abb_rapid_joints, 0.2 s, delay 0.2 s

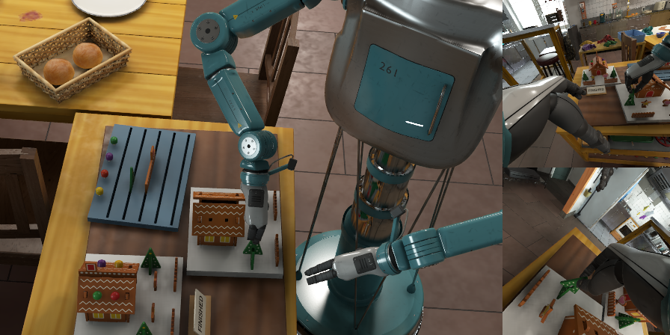R joints 49 47 -87 101 21 -40 53, 440 -170 129, 3 1 -100, 89 46 3, 0, tips 16 39 124, 16 55 125, 6 45 62. L joints 61 31 -77 78 94 -41 2, 499 45 242, -30 -40 -87, -79 61 -1, 96, tips 15 12 123, 21 -106 124, 4 -106 125. Torso joints 443. Base. Camera 1497 279 1624, -61 -28 -74, -49 87 8
T_ROB_R: MoveAbsJ [49.3,46.8,-86.9,100.7,21.4,-39.6,53.0], vmax, fine, tool0;
T_ROB_R: g_MoveTo 0.0;
T_ROB_R: Set_thumb [15.6,39.2,124.1];
T_ROB_R: Set_index [16.4,55.1,125.0];
T_ROB_R: Set_middle [6.5,45.0,62.4];
T_ROB_L: MoveAbsJ [61.4,31.2,-76.6,77.6,93.8,-41.3,2.5], vmax, fine, tool0;
T_ROB_L: g_MoveTo 96.0;
T_ROB_L: Set_thumb [15.1,12.0,123.1];
T_ROB_L: Set_index [21.2,-105.6,124.2];
T_ROB_L: Set_middle [4.1,-106.2,125.3];
Set_torso [442.6];
Set_base [0.0,0.0,0.0];

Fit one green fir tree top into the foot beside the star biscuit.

T_ROB_R: MoveAbsJ [46.4,44.4,-86.5,95.6,18.7,-36.3,53.4], vmax, fine, tool0;
T_ROB_R: Set_thumb [17.2,48.2,121.0];
T_ROB_R: Set_index [18.2,46.3,122.2];
T_ROB_R: Set_middle [6.5,45.0,62.2];
Set_base [-0.1,0.0,0.0];
